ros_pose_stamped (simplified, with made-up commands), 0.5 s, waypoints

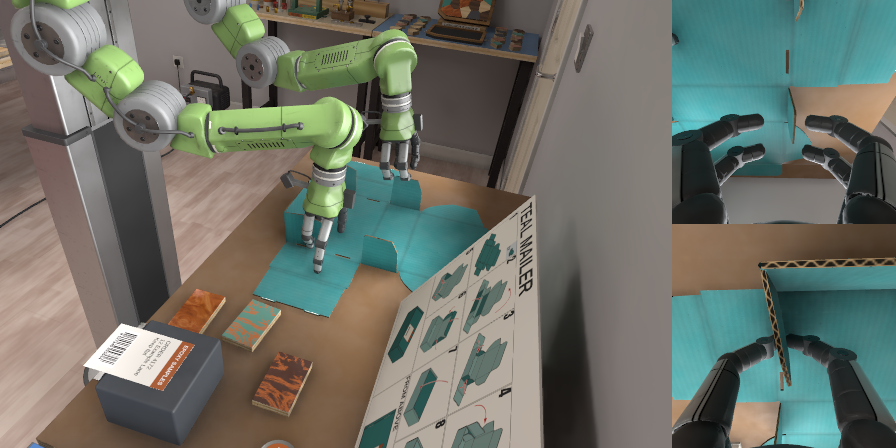R 470 -88 16, -4 -1 -100, -1 100 -1, 0, tips 20 -5 146, 18 8 143, -18 69 145, -18 -66 146. L 574 128 87, 22 -1 -97, 2 100 0, 40, tips 19 28 130, 18 -28 131, -18 -28 131, -18 28 131. Base. Camera 709 -792 593, -24 78 -58, 94 33 6
right_pose: {position: {x: 0.4696, y: -0.0878, z: 0.0160}, orientation: {x: 0.004, y: -1.000, z: 0.003, w: 0.019}}
right_gripper: {position: 0.0000}
right_thumb: {thumb_x: 0.0200, thumb_y: -0.0055, thumb_z: 0.1455}
right_index: {index_x: 0.0184, index_y: 0.0085, index_z: 0.1431}
right_middle: {middle_x: -0.0184, middle_y: 0.0690, middle_z: 0.1454}
right_ring: {ring_x: -0.0184, ring_y: -0.0658, ring_z: 0.1460}
left_pose: {position: {x: 0.5739, y: 0.1279, z: 0.0871}, orientation: {x: 0.009, y: 0.994, z: -0.002, w: 0.112}}
left_gripper: {position: 0.0399}
left_thumb: {thumb_x: 0.0185, thumb_y: 0.0279, thumb_z: 0.1303}
left_index: {index_x: 0.0184, index_y: -0.0279, index_z: 0.1305}
left_middle: {middle_x: -0.0184, middle_y: -0.0281, middle_z: 0.1309}
left_ring: {ring_x: -0.0184, ring_y: 0.0279, ring_z: 0.1308}
base: {forward: 0.0000, left: 0.0000, turn_left: 0.000}

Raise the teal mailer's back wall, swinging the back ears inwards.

right_pose: {position: {x: 0.4668, y: -0.0871, z: 0.0028}, orientation: {x: 0.003, y: -1.000, z: 0.001, w: 0.026}}
right_thumb: {thumb_x: 0.0139, thumb_y: 0.0008, thumb_z: 0.1417}
right_index: {index_x: 0.0184, index_y: -0.0033, index_z: 0.1381}
right_middle: {middle_x: -0.0184, middle_y: 0.0553, middle_z: 0.1497}
right_ring: {ring_x: -0.0184, ring_y: -0.0651, ring_z: 0.1482}
left_pose: {position: {x: 0.5893, y: 0.1418, z: 0.0724}, orientation: {x: 0.001, y: 0.991, z: 0.001, w: 0.131}}
left_gripper: {position: 0.0401}
left_thumb: {thumb_x: 0.0185, thumb_y: 0.0280, thumb_z: 0.1303}
left_index: {index_x: 0.0184, index_y: -0.0277, index_z: 0.1311}
left_middle: {middle_x: -0.0184, middle_y: -0.0279, middle_z: 0.1310}
left_ring: {ring_x: -0.0184, ring_y: 0.0277, ring_z: 0.1309}
base: {forward: 0.0000, left: 0.0001, turn_left: 0.000}
